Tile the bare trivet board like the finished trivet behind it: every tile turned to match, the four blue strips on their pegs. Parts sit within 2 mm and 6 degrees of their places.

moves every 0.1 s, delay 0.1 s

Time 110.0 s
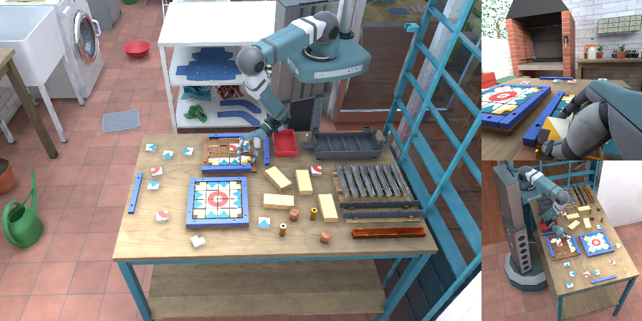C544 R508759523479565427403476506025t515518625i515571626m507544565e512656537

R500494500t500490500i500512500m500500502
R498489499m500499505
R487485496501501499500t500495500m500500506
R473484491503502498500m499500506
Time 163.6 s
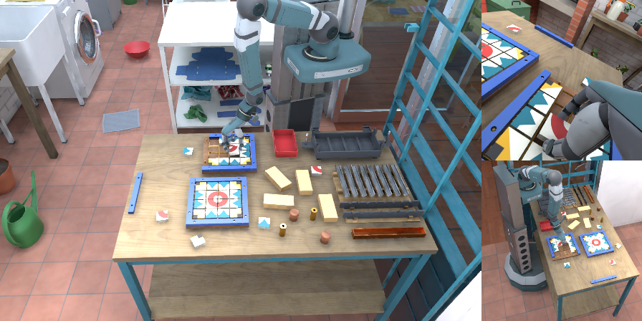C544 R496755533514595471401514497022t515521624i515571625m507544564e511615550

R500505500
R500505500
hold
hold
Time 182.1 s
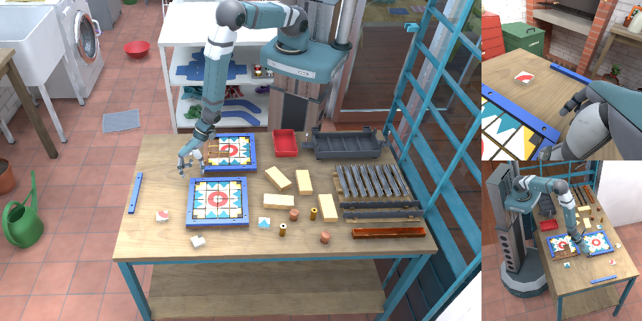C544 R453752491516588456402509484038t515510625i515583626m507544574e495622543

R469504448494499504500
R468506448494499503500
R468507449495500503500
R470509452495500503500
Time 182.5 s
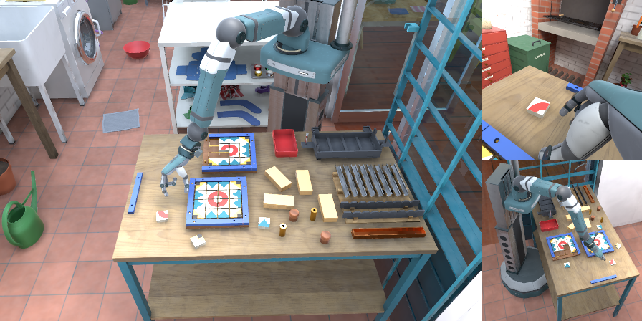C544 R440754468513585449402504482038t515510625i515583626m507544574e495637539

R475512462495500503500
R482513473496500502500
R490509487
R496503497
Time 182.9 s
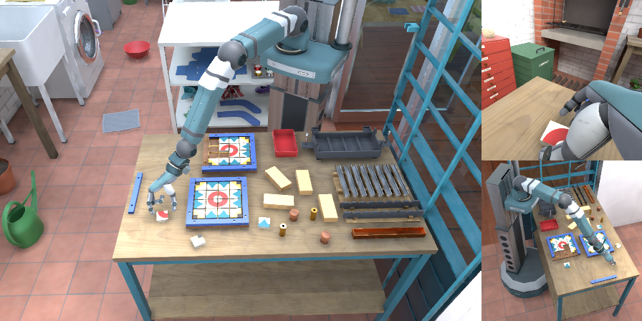C544 R433758455511583445402501481038t515510625i515583626m507544574e496653537

hold
hold
hold
hold
R498506501499501500500t500503500i500496500
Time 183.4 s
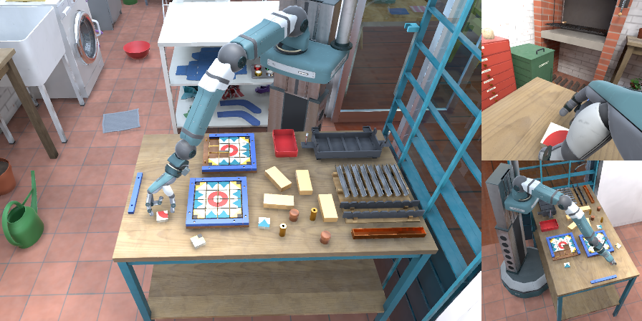C544 R433758455511583445402500481038t515510625i515583626m507544574e496653537

R497512502
R497513501t500503500i500496500
R498510500t500503500i500495500
R500507501t500503500i500495500
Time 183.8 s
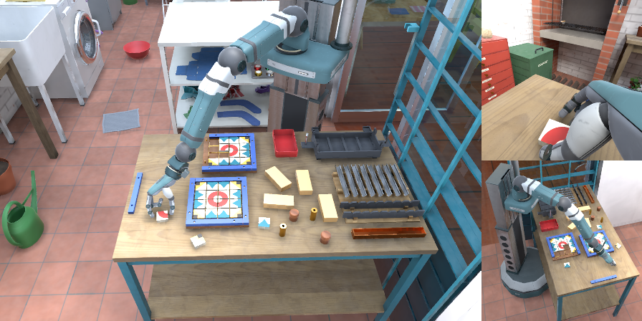C544 R432763455510582444402500482033t515513625i515579626m507544574e496659538

R500504501t500504500i500494500
Rt500504500i500494500
Rt500504500i500493500
R500500500t500505500i500493500
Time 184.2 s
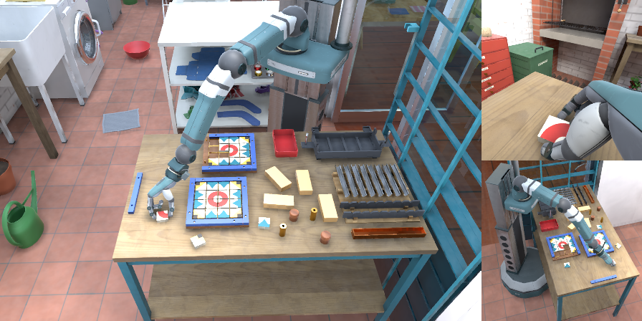C544 R432764455510582444402500482026t515517625i515572626m507544574e496660538

R500500500501499500500t500501500i500498500
R500499499507494502500t500505499i500495499
R499499497514488504500t501508499i501492498m500500497
R499499496518483505500t500508499
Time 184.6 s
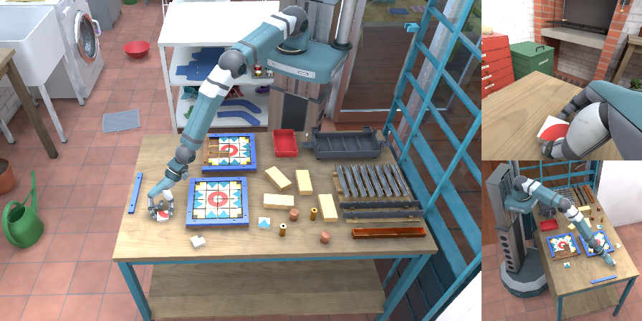C544 R432764455511586451403499477024t515518625i515570626m507544574e496660538

R500499496519481506500t500509499i501491498m500500497
R501499497517481507500m500500497
R501499497513483506500m500500497
R501499498508490504500m500500497
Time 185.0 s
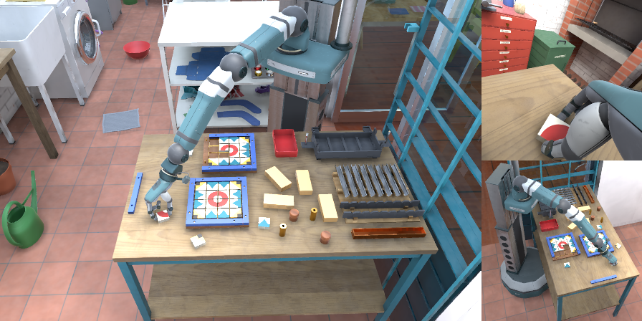C544 R431764455512597477413500451023t516518625i515569626m507544570e497664538

R501498500
R504488507500501500500m500500497
R510478516499503498500
R520476530499505497500
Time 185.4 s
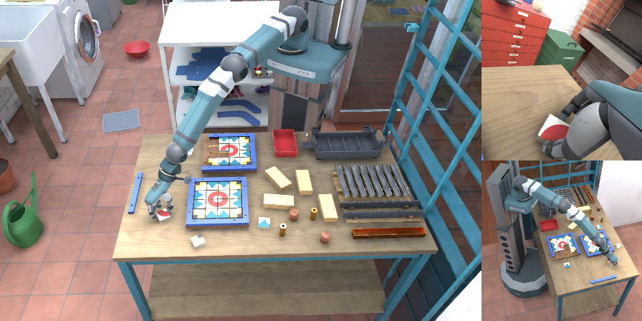C544 R432763456512598482415500447023t515518625i515569626m507544567e497660537

R530482543498507495500m500501498
R535486551498509494500
R536489554498510493500
R537492555499510493500
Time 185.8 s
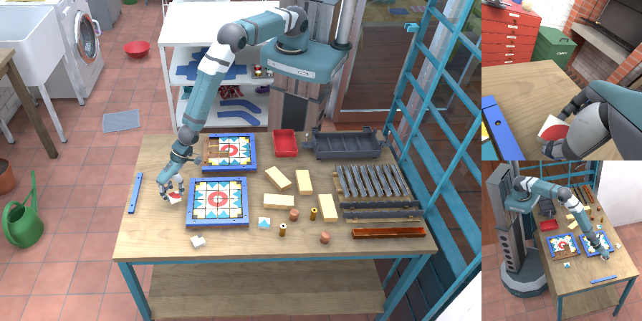C544 R445754475516596477410504457024t515518625i515569626m507545564e496628540

R537494555499510493500
R537496554498510494500
R537497554498511494500
R538498555498511494500
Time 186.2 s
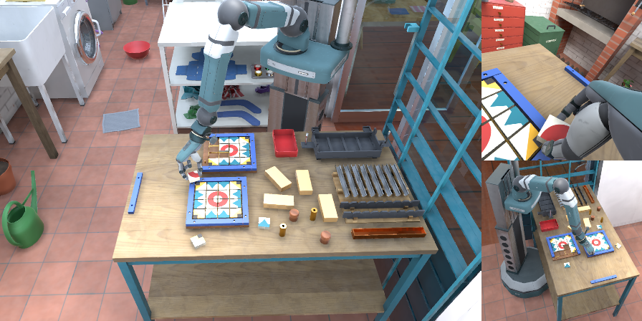C544 R461751498520594472405511470024t515518625i515569626m507545564e497615545

R538499555498512494500
R537502554498512494500
R535505552498512494500
R529508543499510495500
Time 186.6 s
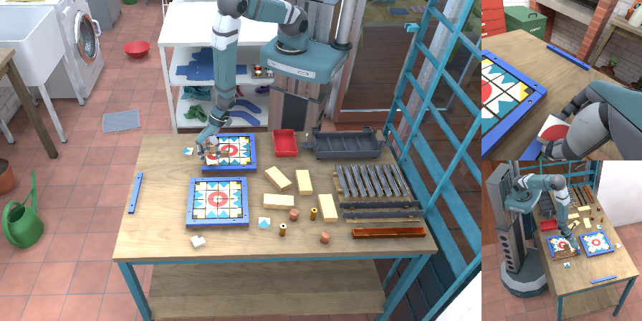C544 R474750518522591466403517484024t515518625i515569626m507545564e496611549

R522510532499508496500
R513508518
hold
hold
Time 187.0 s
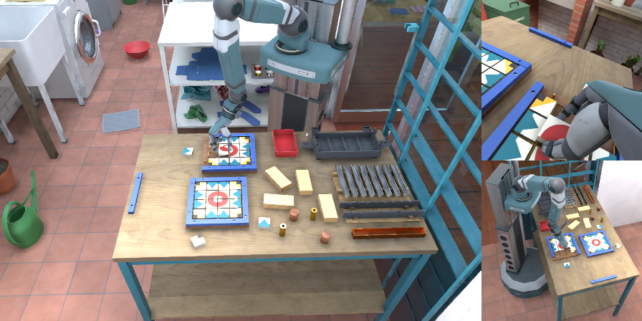C544 R484754533522590461403522496024t515518625i515569626m507545564e493614551

hold
hold
R498502500
R498505500
R499507500
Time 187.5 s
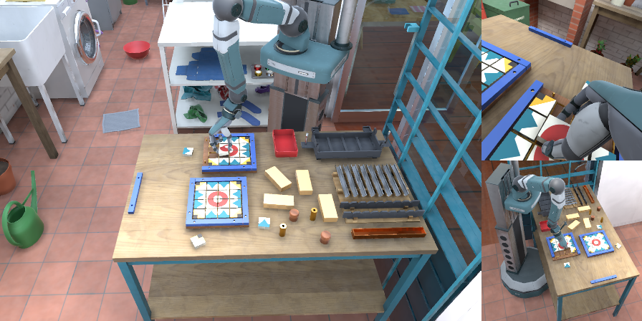C544 R484755533522590462403522496024t515518625i515569626m507545564e492615551

R499507500
R499507500
R500507500
hold
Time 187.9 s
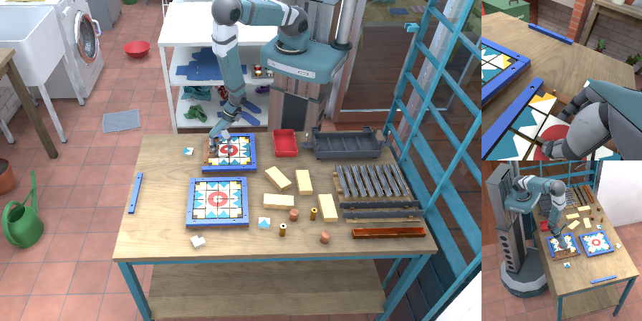C544 R484758532522590462403522496024t515518625i515569626m507545564e491618550

R500501500
R500500501
hold
Rt501507499i501494499
R500501500t500502500i500498500
Rt500499500i500501500
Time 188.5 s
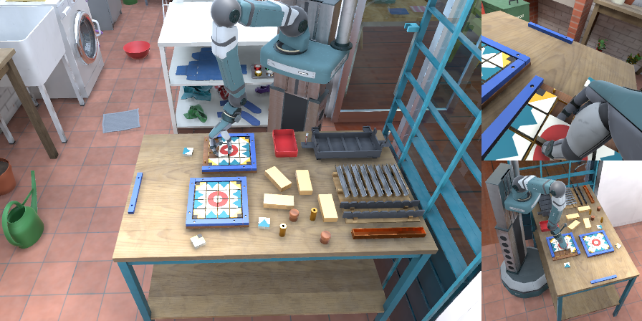C544 R484759533522590462403522496024t515518625i515569626m507545564e491619550

Rt500497500i500503500
R501498499t500495500i500505500
R504488492500496501500t500488499i500515499m500499504
R508477482502490503500t500493499i500512499m500499507
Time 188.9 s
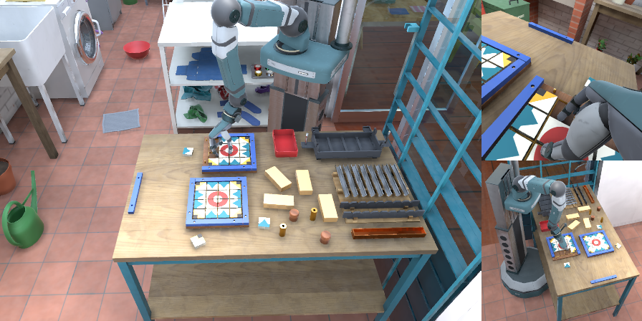C544 R484757531522590462403522494033t515512625i515576626m507544565e492617549

R515478464503480505500t500497500m500499507
R523485448505472507500i500501500m499500506
R527492439506468508500
R529495436505467509500t500501500
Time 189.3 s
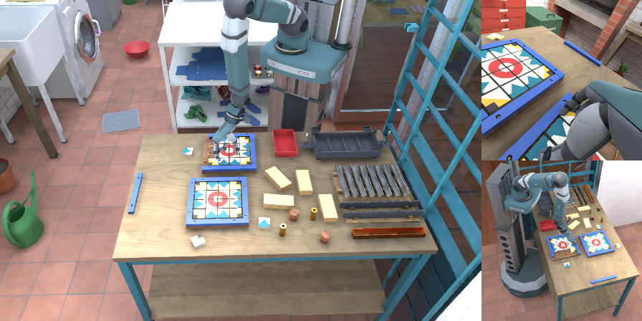C544 R491750516525593475408515465040t515509625i515584625m506543572e501610544

R531498437504468509500m500500501
R532500437504469510500
R532503437503470510500
R532504437502472510500
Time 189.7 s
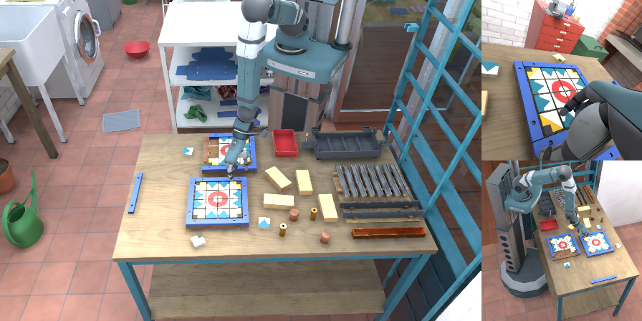C544 R503750491519598492431507428039t515510625i515583625m506544574e516610534

R532505438502473510500
R532507439502473511500
R531510439501474511500
R530512442501476510500
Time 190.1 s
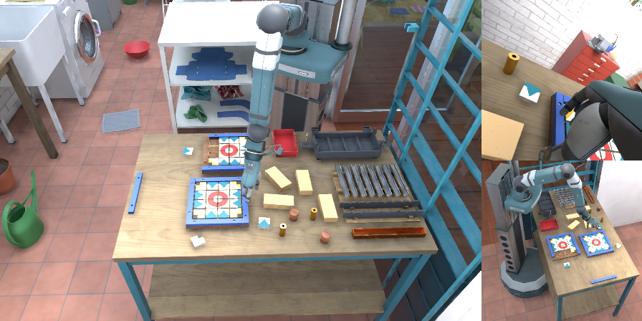C544 R517753463503600501469502405039t515510625i515583625m506544574e531619523

R525514454500481508500
R519515466499487506500
R510510482499493503500
hold
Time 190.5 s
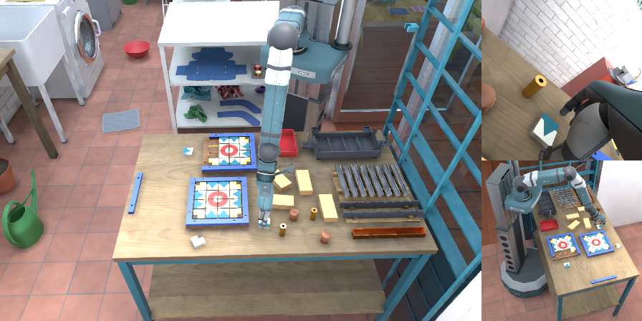C544 R524758448493600501489500401039t515510625i515583625m506544574e536629519

hold
R501500500
R501501500t500504500i500495500
R499506500
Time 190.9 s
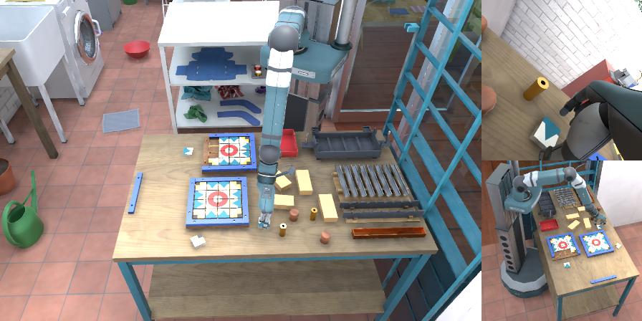C544 R525759448493600501489500401038t515510625i515582625m506544574e536629519

R498510500t500504500i500495500
R499511500t500504500i500495500
R500509500i500495500
R500507500t500504500i500495500
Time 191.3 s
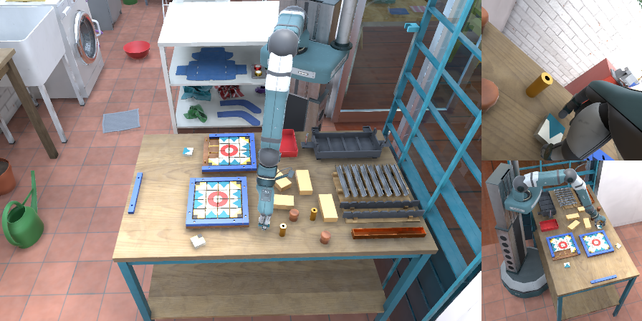C544 R524763448493600501489500401029t515515625i515576625m506544574e536633518

R500505500t500504500i500495500
Rt500504500i500495500
Rt500504500i500495500
Rt500501500i500499500
R499500501500502498500t501505499i501495499m500500499
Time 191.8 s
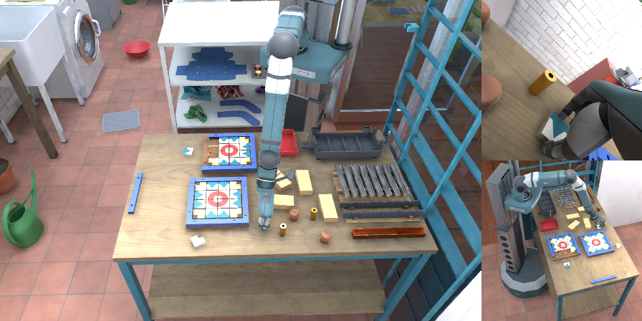C544 R525764448493600501489500401024t515519625i515571626m506544574e536634518

R498500501499511493500t501507499i501493499m500500497
R497500501497520486500
R497500501494525483500t500507499i500492499m500500497
R496500502492527482500m500500497
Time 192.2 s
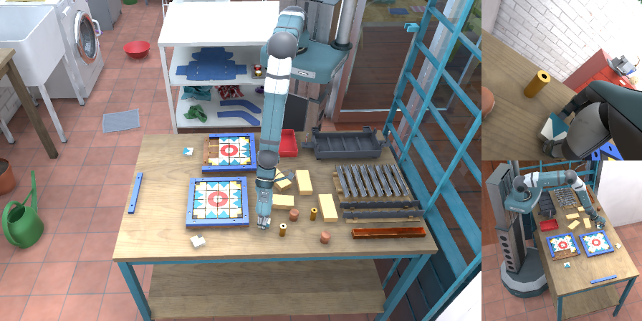C544 R524764448507600498469500405023t515519624i516570626m506544571e535634518

R496501503490527481500m500500497
R497502504488526481500
R498502504486524483500i501493498m500500497
R498502504486520485500
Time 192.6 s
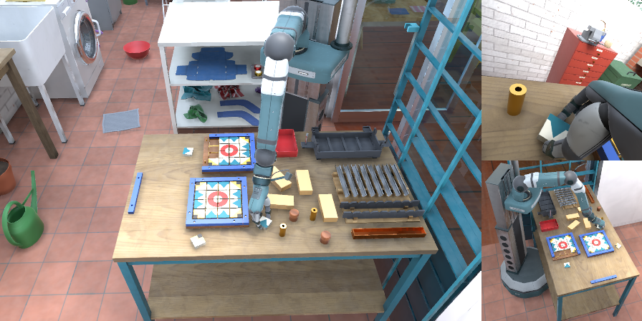C544 R524764448529593476435500424023t515520624i515570626m506544568e533636518

R499502503491512491500
R499498501t501507499m500501498
R498486504
R494474511501502500500
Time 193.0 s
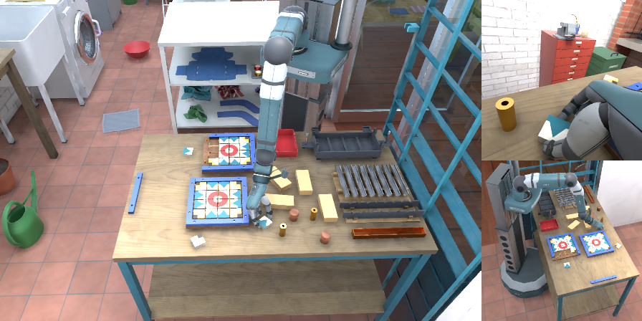C544 R524763448534586462425500434023t515520624i515570625m506544565e532635518

R484471526502504499500
R476475540504506499500
R472482548505508499500
R470488551505509499500
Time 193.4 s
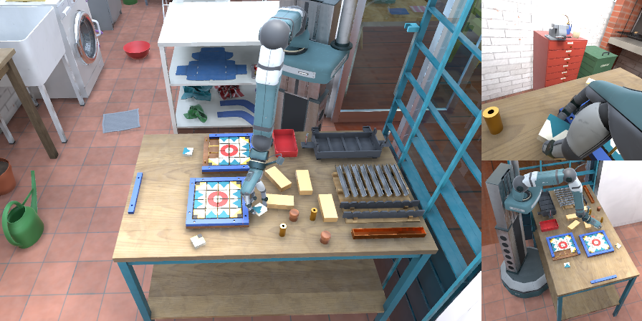C544 R516752461532587462420503440023t515519624i515570625m506545564e526621524

R469492552506509499500
R468494553506510498500
R468496554506511498500
R468498554505511498500
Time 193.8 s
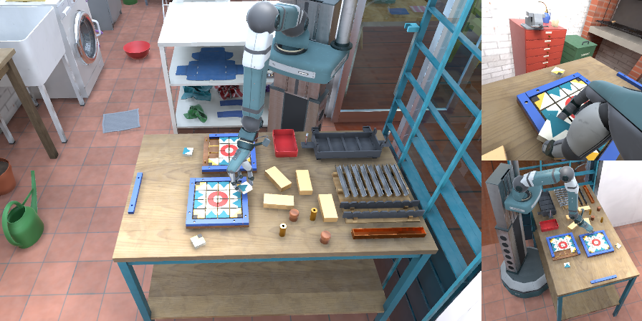C544 R503749483529589464413509452023t515519624i515570625m506545564e516613531

R467499554505512498500
R467500554505513497500
R467502554505514497500
R467503554505514497500
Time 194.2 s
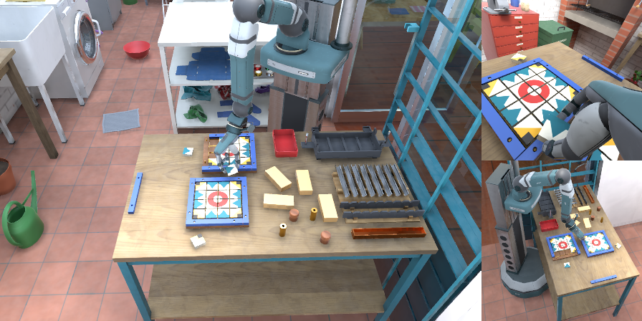C544 R490748505526590465406515470023t515519624i515570625m506545564e505610541

R467506554505514497500
R468508552505514497500
R474511543504512497500
R481512531503509498500
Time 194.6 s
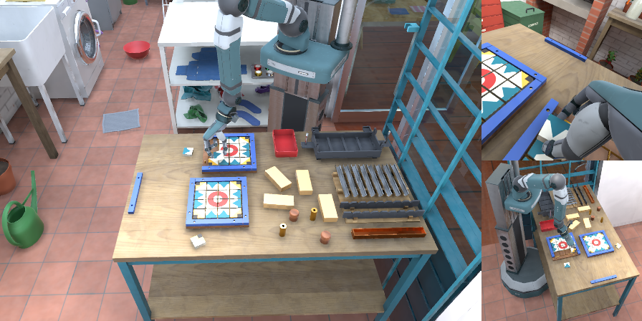C544 R477751526523591466403521490023t515520624i515570625m506545564e493611552

R489508517
hold
hold
hold
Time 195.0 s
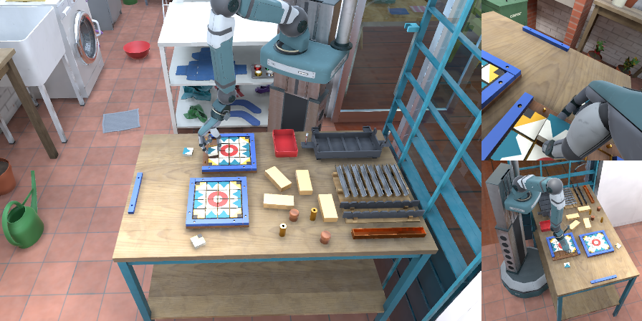C544 R473754532522591466403522496023t515519624i515570625m506545564e490612555

R499503501500501499500
R499505501
R499507500
R499507500
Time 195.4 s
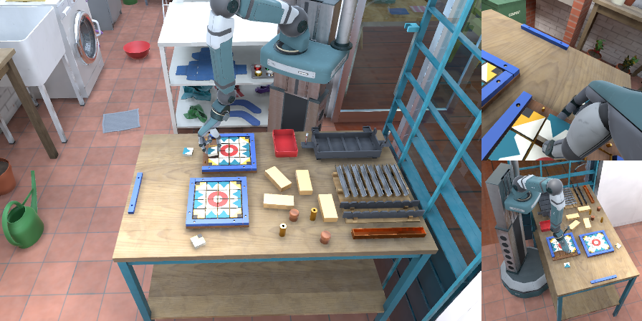C544 R473755532523591466403523497023t515519624i515570625m506545564e490614555

R500507500
R500506500
R500504500
hold
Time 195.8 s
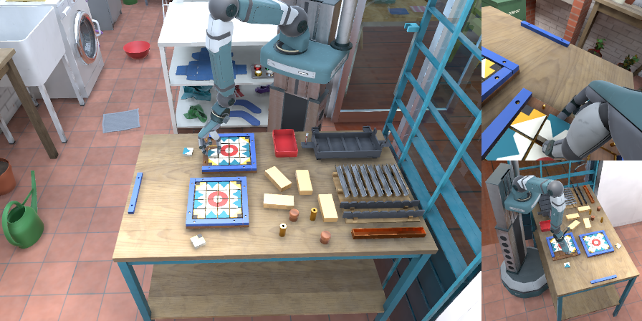C544 R473758532523591466403523497023t515519624i515570625m506545564e489617554

hold
hold
Rt500504500i500497500
R500501500t500501500i500499500
Rt500498500i500502500
